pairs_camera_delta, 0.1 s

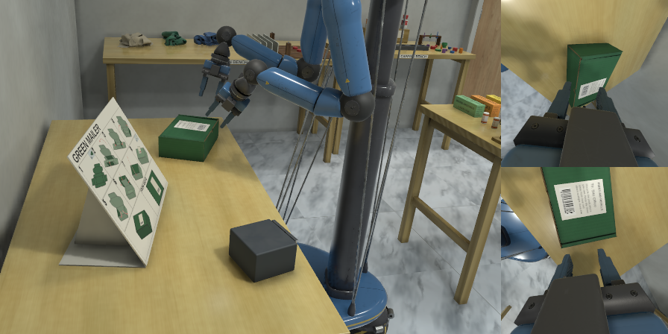R -154 -266 1827, -30 94 17, -95 -31 2, 50. L -110 -161 1604, -56 55 62, -77 -62 -15, 50. Base. Camera 671, 6 -91 -41

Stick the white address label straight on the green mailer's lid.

done
